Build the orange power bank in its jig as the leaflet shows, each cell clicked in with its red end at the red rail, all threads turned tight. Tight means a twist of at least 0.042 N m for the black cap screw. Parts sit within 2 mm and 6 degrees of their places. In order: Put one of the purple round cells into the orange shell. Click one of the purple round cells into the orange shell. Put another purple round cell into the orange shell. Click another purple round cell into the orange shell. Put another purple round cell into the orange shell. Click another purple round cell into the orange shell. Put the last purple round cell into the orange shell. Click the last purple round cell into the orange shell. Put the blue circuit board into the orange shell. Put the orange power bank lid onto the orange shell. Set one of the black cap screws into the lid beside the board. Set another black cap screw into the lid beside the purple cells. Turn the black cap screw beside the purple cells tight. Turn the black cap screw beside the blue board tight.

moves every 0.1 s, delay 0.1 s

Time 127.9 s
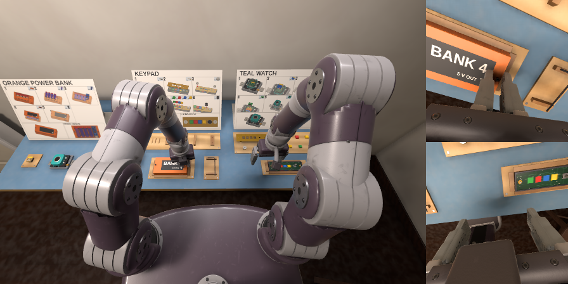C558 R550670332500600500600500507094e547549302 L466692339501600500596500527016e461571314

L500499500500444500500
L500499500500443500500
L500499499500443500500
L500499499500443500500
L500499499500443499500
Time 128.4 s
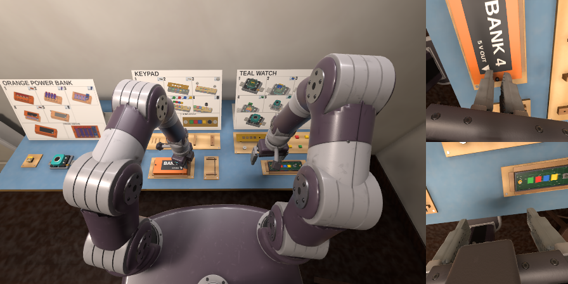C558 R550670332500600500600500507094e547549302 L467692339500600500523500597016e461571314

L500500499500443499500
L499500499499443500500
L499499500499443500500
L500499500500443499500
L500499499500443499500
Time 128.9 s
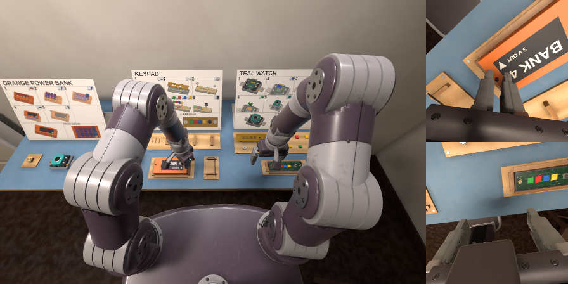C558 R550670332500600500600500507094e547549302 L466692339500600500425500566016e461571314

L500499499500443500500
L500499499500443500500
L500499499500443500500
L499499499500443499500
L499500499500443499500
